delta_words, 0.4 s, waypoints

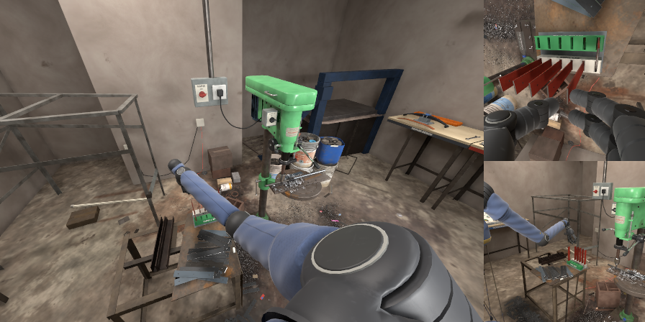R -315 810 930, 21 92 32, -92 29 -24, 13, tips 0 -19 177, 15 17 178, -15 17 178. Base. Head -45 32. Camera 1083, 0 53 84, 100 0 0

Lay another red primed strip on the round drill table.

R right 1 up 3 away 11 tipaway 1 tipright 2 open 1t500500500i500500500m500500500 B500500500 E501500
